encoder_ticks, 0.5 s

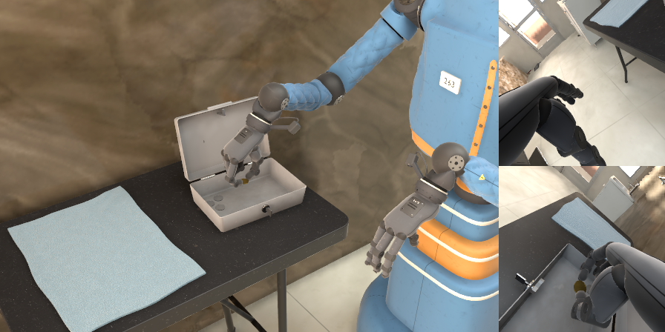R joints 44 20 -25 86 18 -78 22, 649 -232 83, 0 0 -100, 100 0 0, 8, tips 17 28 108, 25 61 109, 6 45 65, -13 42 58. L joints 35 25 -35 112 15 -90 40, 541 171 87, 0 0 -100, -100 0 0, 96, tips 17 13 122, 29 -106 123, 6 -107 125, -18 -107 121. Torso joints 315. Camera 1315 779 895, -48 -70 -54, -82 57 -1
2552,2271,1764,3021,2255,1163,2300,8,17,28,108,25,61,109,6,45,65,-13,42,58,2451,2334,1649,3320,2217,1028,2501,96,17,13,122,29,-106,123,6,-107,125,-18,-107,121,315

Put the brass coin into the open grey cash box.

2514,2254,1752,2942,2228,1271,2297,0,18,32,106,25,56,107,6,45,65,-13,41,59,2450,2335,1649,3320,2217,1028,2501,96,17,13,122,29,-106,124,6,-107,125,-18,-107,121,315
